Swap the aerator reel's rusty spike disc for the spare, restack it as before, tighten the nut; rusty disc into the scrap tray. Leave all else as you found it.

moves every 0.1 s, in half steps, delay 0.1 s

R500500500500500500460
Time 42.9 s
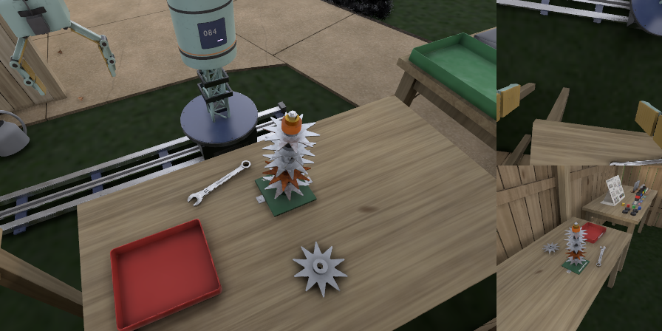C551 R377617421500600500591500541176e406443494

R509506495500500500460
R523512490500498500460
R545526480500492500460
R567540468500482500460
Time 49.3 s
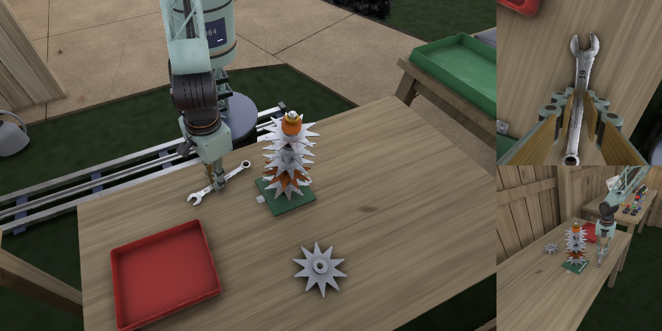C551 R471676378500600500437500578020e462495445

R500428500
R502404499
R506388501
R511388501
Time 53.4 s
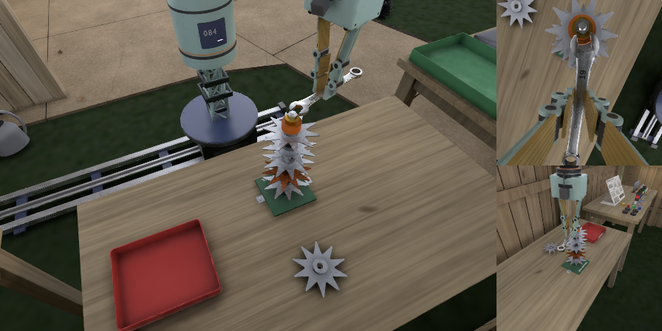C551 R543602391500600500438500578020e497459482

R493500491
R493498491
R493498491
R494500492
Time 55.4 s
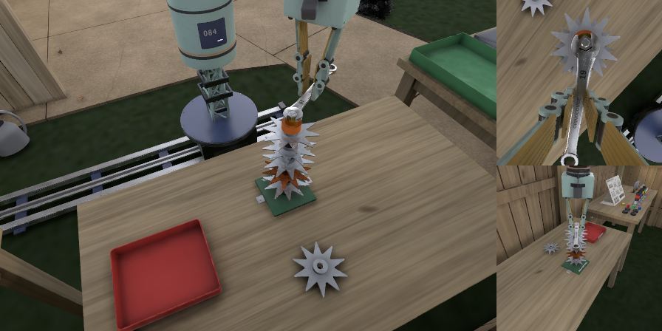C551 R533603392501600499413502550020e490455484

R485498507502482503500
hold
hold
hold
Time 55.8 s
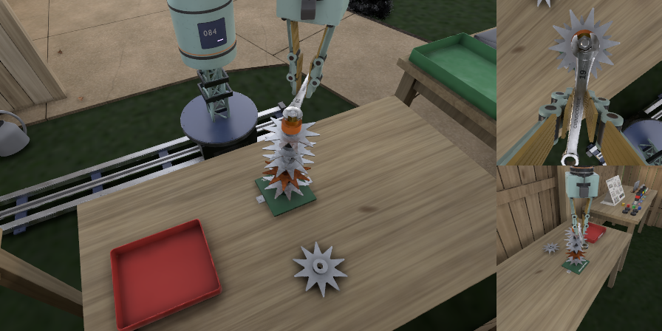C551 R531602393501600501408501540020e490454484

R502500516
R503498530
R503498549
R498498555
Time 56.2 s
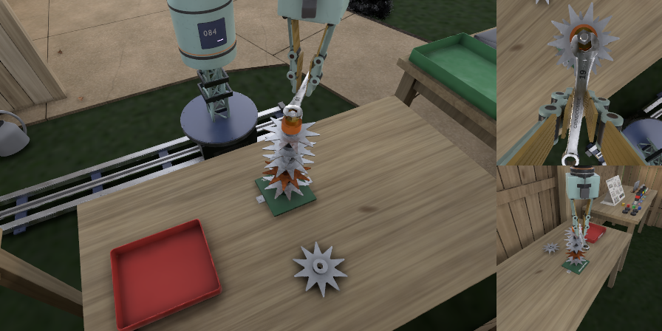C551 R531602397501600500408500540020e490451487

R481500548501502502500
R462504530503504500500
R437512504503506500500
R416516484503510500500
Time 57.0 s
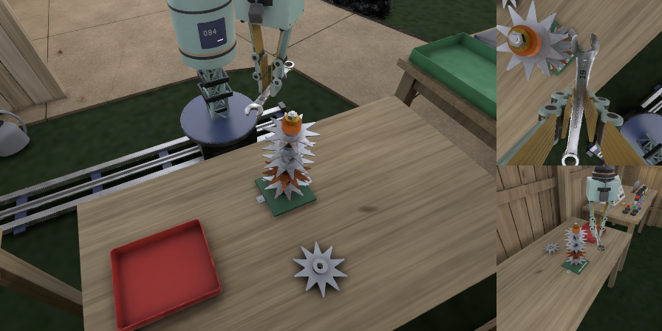C551 R509608400502600501413501550020e478449486

R416550454498518504500
R421556455497516502500
R428564457497516502500
R432570459497518502500
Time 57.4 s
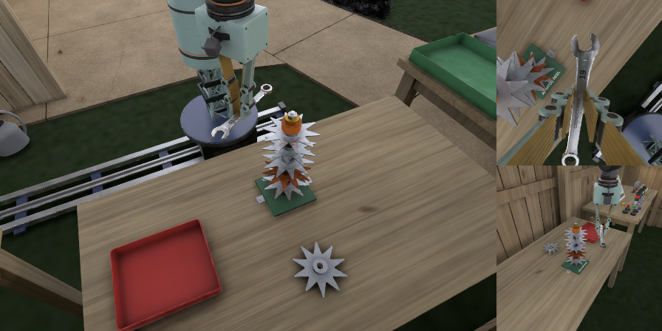C551 R489621389501600501421500562020e468459472

R439578461497518502500
R447584465497516502500
R457594471497516502500
R466598476497516502500
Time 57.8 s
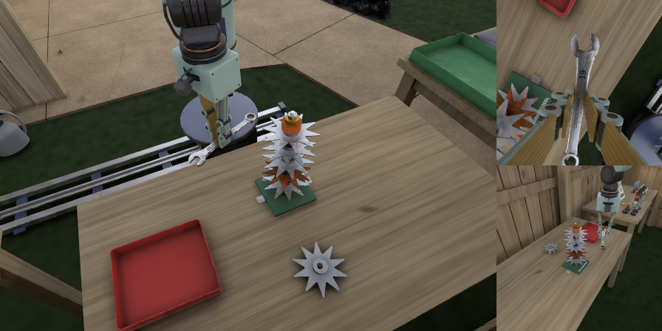C551 R476638381501600502430499571020e462472460

R475600481496514501500
R484602490496510501500
R493600495
R499594498
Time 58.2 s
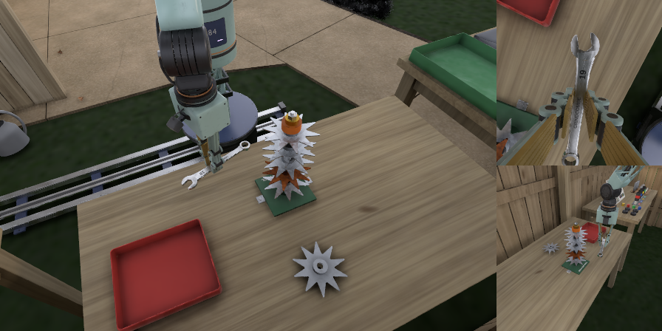C551 R471660378500600501437499578020e461486450

R502576499
R503556500
R503532500
R503520500
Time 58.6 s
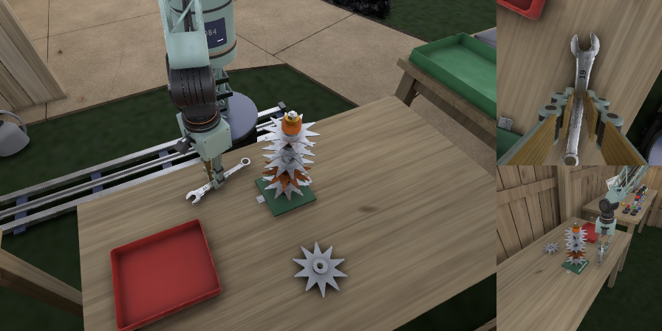C551 R470675377500600501437500578020e462494446

R501510502
hold
hold
R500502500502500499530
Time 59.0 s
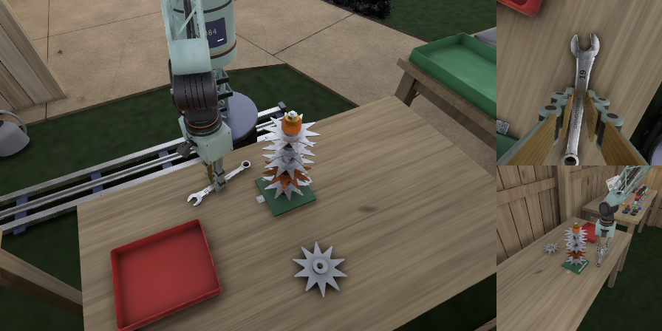C551 R471677378500600500437500577020e462496445

hold
R500500500500500500500
R500500500
hold
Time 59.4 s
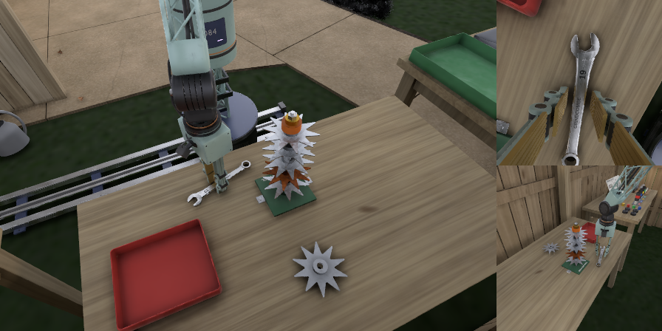C551 R471677378500600500437500577050e462496445

hold
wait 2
R500484500500500500492
R500464500500502500500
R500442500500510500500
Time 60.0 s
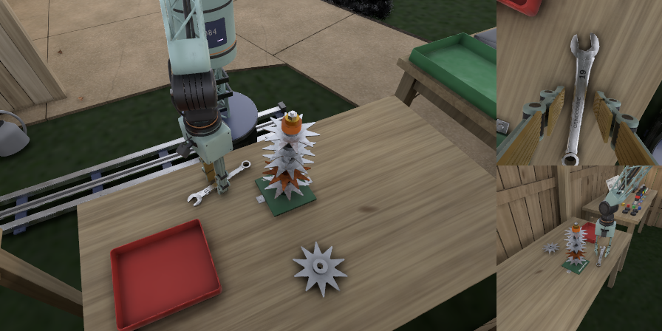C551 R471675377500600500437500578049e462493446

R502432499500522500500
R503426500502538499500
R506426501503552500500
R506430501503564500500
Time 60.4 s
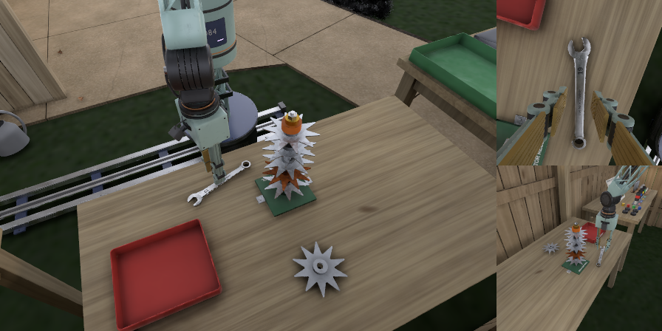C551 R471660378501600499455501589042e461482452

R507432499501574502500
R506438498500578500500
R510442497502578499500
R510442500502578499500
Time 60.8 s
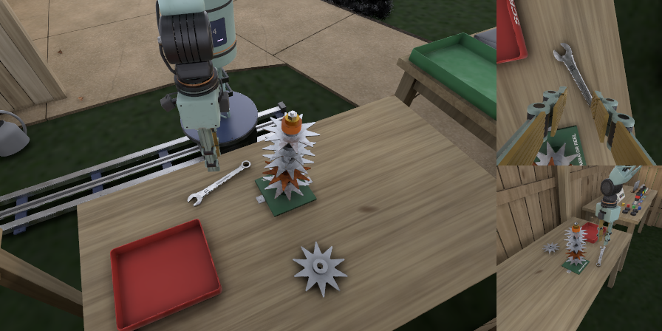C551 R473646377500600499509501600042e461474458

R512442499503578500500
R512444499503578500500
R513444497502580499500
R514444499500578500500
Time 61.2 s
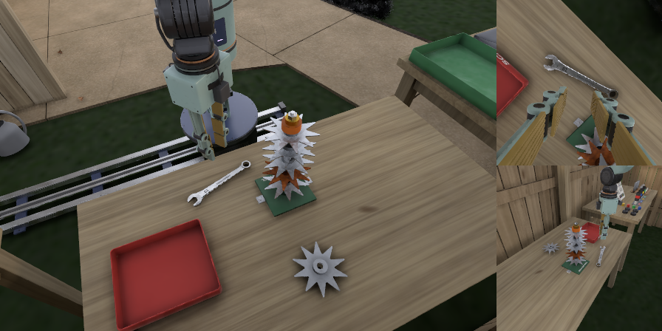C551 R475635377500600500557500582042e462469462

R516444498500578500500
R519446498502578499500
R520446497502580499500
R523446497503580500500
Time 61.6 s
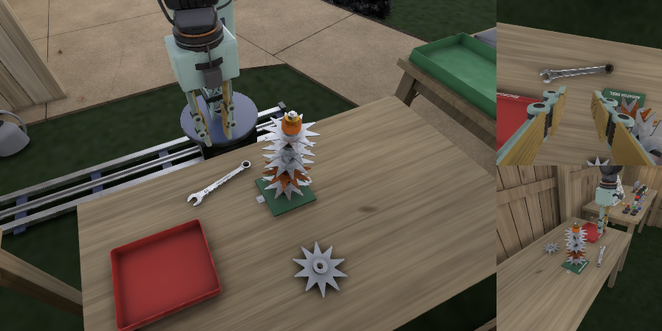C551 R479621377500600499596500528042e464462469

R526448497501578502500
R526450497500578500500
R526450497502578499500
R529450495502576499500
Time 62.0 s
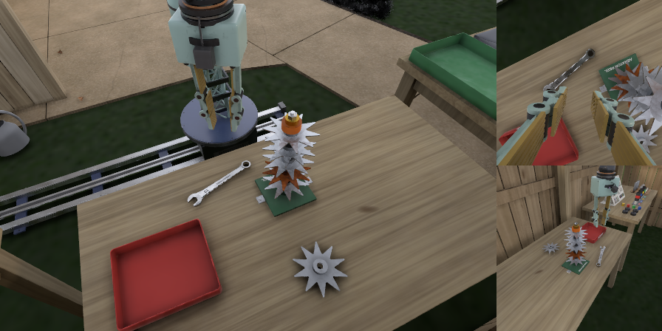C551 R484611376500600499597500476042e466459472

R532456495502574499500
R536458497500574500500
R535458496500576500500
R538460496500576500500
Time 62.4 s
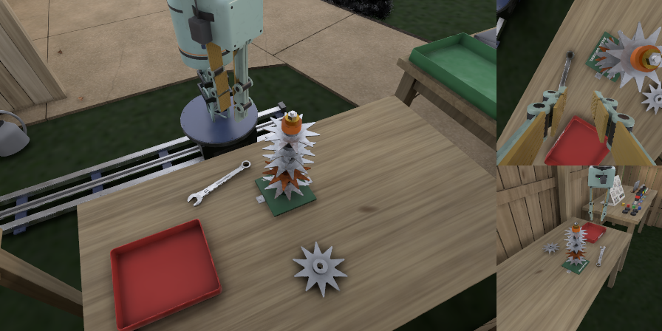C551 R491600375500600500563500423042e469456476

R542462495500574500500
R545466495500574500500
R546472494500574500500
R549476495500574497500
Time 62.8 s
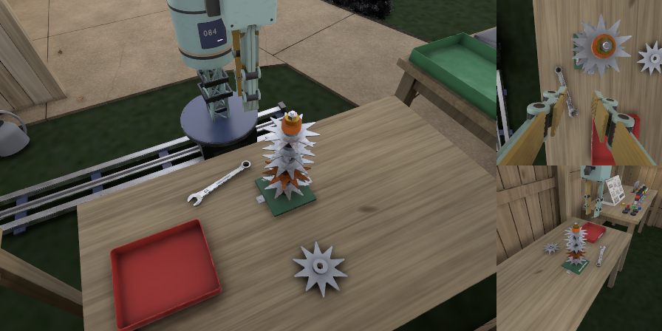C551 R500592374499600500511500401042e474455477

R556482494500574497500
R561492493500572500500
R568506493500564500500
R565526492499552498500
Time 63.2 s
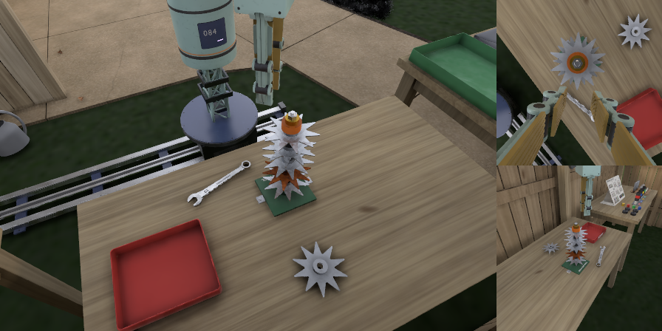C551 R511588373499600500464500407042e479457477

R549548495499538498500
R532556495499522498500
R514554499499508498500
R503538500499502498500
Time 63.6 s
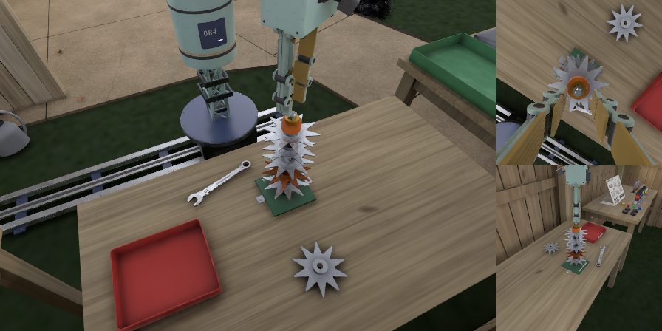C551 R522597372499600501437500422042e486464473

R500522500
R500510500
hold
hold
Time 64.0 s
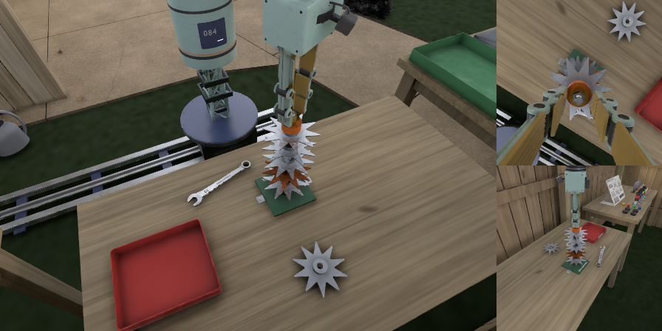C551 R523603372499600500437500423042e486466471

hold
hold
R500500500500502500470
hold
R502500499
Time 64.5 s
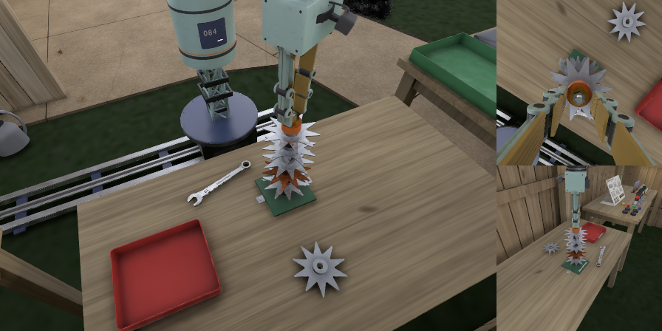C551 R523602372499600500436500423041e486465471

R502500499500494500500
R500500500500466500500
R499500498500436500500
R500500500500422500500
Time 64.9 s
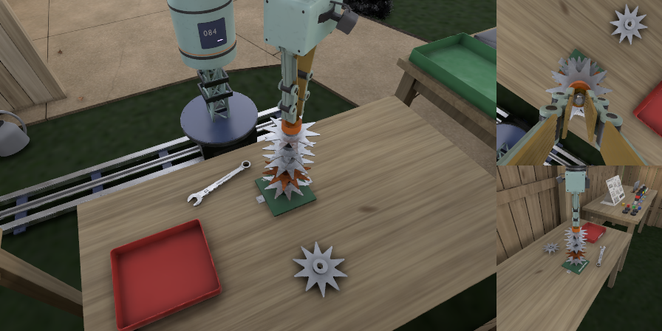C551 R523602372499600500445500417019e486465471

R500500500500420500500
R500500500500420500500
R500500500500420500500
R500500500500420500500
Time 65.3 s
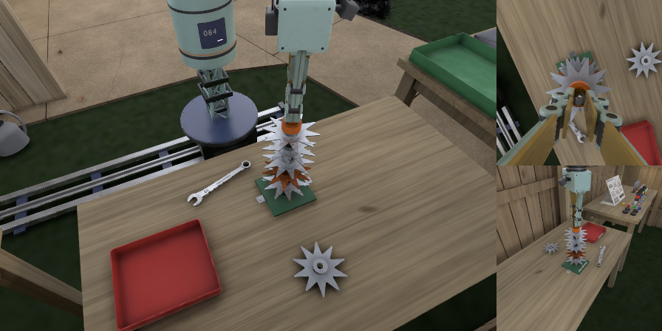C551 R523602372500600500501500400018e486465472

R500500500500420500500
R500500500500420500500
R500500500500420500500
R500500500500420500500
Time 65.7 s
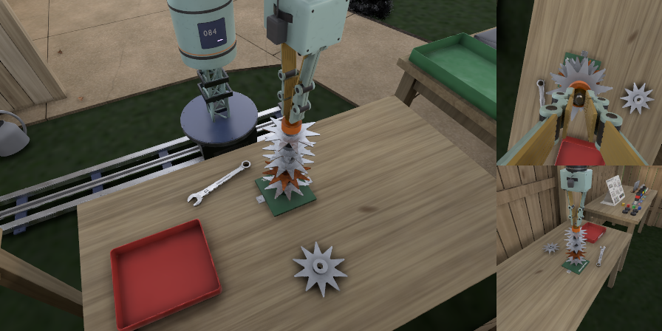C551 R523602372500600499558500418018e486465472

R500500500500420500500
R500500500500420500500
R498500501500420500500
R498500501500420500500
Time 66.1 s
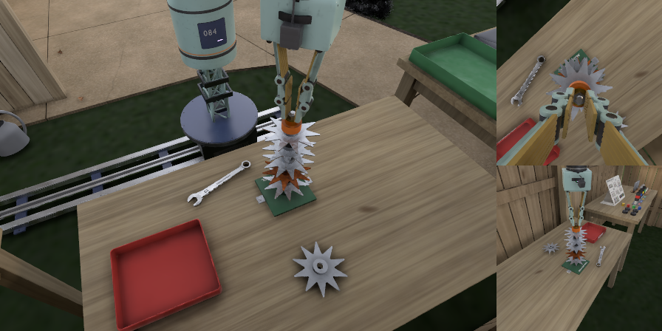C551 R523602372500600500596500473018e486465472

R498500501500420500500
R498500501500420500500
R498500501500422500500
R498500501500420500500
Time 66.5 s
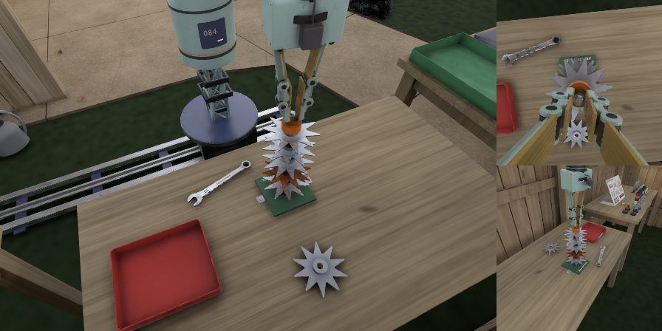C551 R523602372501600500597499526018e486465471

R498500501498420501500
R498500501498420501500
R498500501501420502500
R498500501501420502500
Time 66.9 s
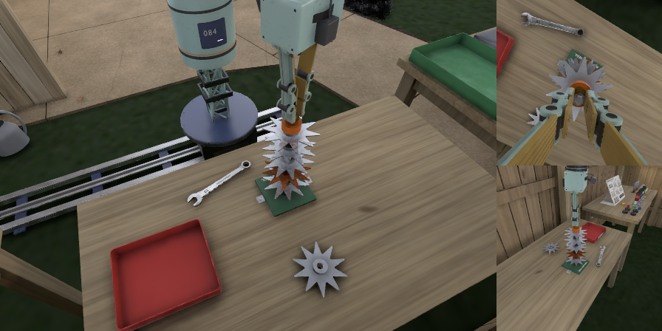C551 R523602372501600499559500581018e486465471

R498500501500420500500
R497500500500422500500
R497500500500422500500
R497500500498420501500
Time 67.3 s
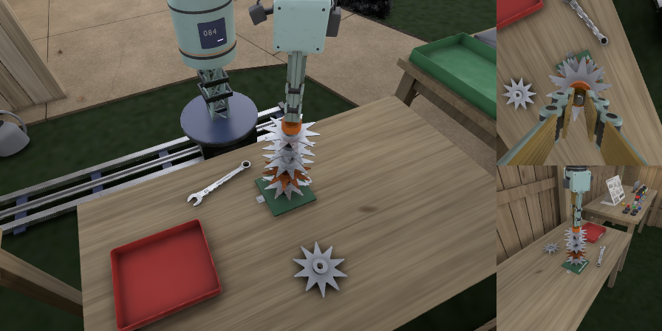C551 R523602372501600500503500600018e486465471

R497500500498418501500
R497500500498420501500
R497500500500420500500
R497500500500420500500
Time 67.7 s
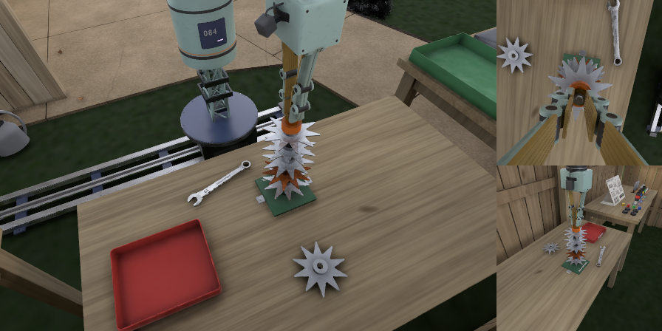C551 R523602372501600500451500587018e486465472

R499500498498420501500
R499500498498420501500
R499500498500420500500
R499500498500422500500
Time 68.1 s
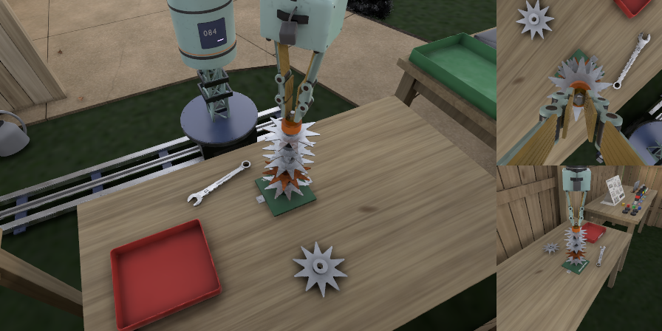C551 R523602372500600500407500537018e486466471

R499500498498428501500
R499500498498438501510
R499500498500464500508
R499500498500488500500
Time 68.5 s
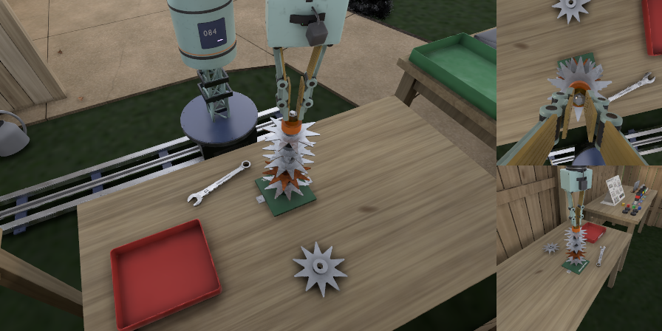C551 R523602372500600500400500492018e486465471

hold
R501500502500504500500
R500500500500532500500
R500500500500564500500
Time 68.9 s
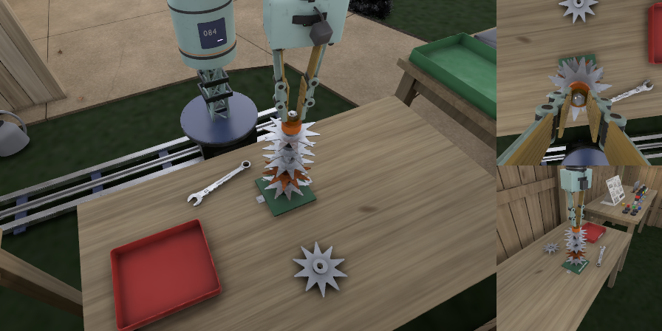C551 R523602372500600500401500490027e486466471

R500500500500578500500
R500500500500580500500
R500500500500582500500
R500500500500582500500
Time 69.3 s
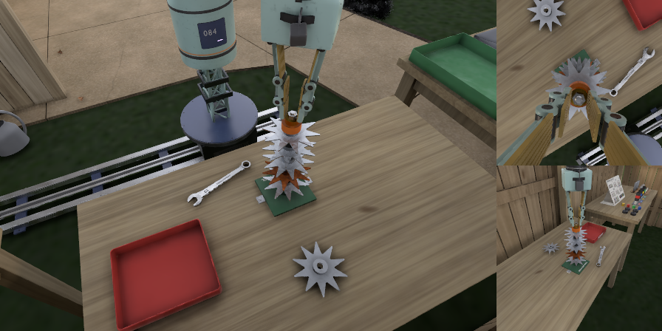C551 R523602372500600500408500539027e486465471

R500500500500582500500
R500500500500582500500
R500500500500582500500
R500500500500580500500
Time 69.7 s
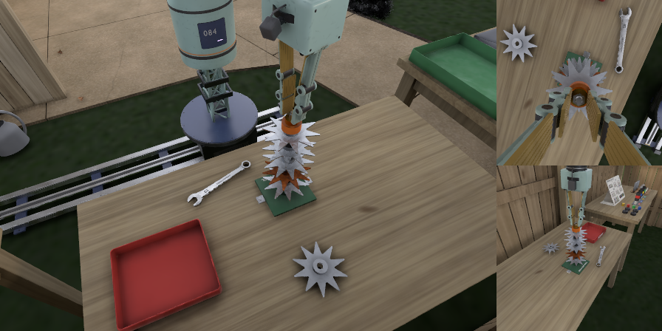C551 R523602372501600500448500586027e486465471

R500500500501580502500
R500500500501582502500
R500502500500582500500
R500500500500580500500
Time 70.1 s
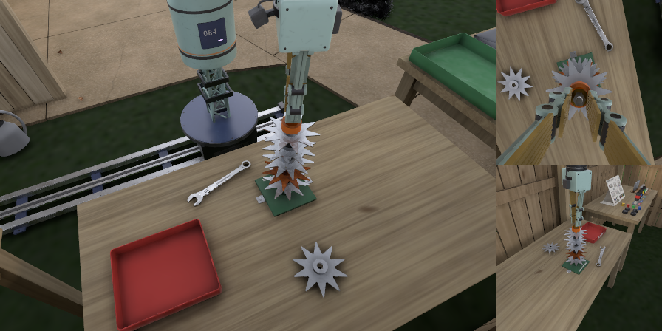C551 R523602372500600500507500600027e486465471

R500498500500580500500
R500500500500582500500
R500500500500582500500
R500500500500582500500
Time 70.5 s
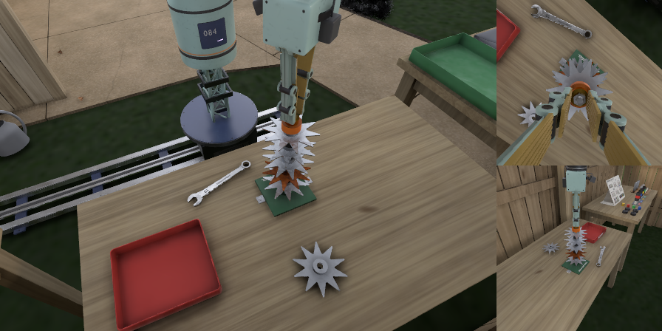C551 R523602372500600500569500572027e486465471

R500502500500582500500
R500500500500580500500
R500500500500580500500
R500500500500582500500
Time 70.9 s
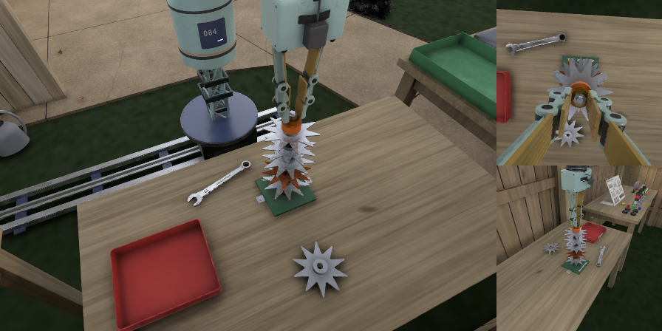C551 R523602372500600500596500526027e486465471

R500500500500582500500
R500500500500582500500
R500500500500580500500
R500500500500580500500
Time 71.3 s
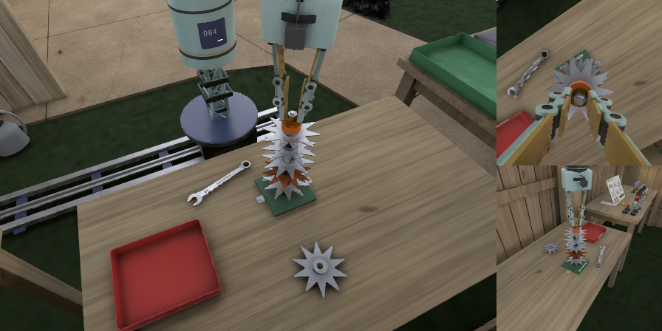C551 R523602372500600500594500465027e486465472

R500500500500582500500
R500500500500582500500
R501500502500582500500
R500500500500580500500
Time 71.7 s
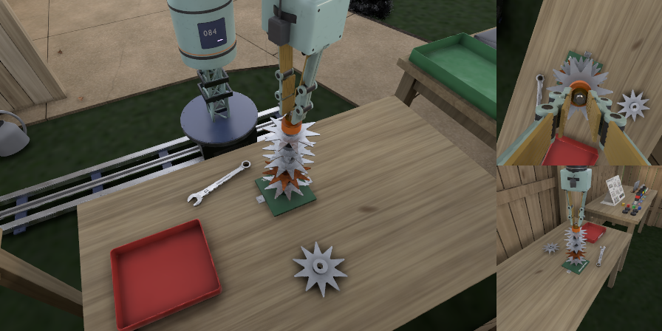C551 R523602372500600500550500413027e486465472

R500500500500580500500
R500500500500582500500
R500500500500578500500
R500500500500568500500
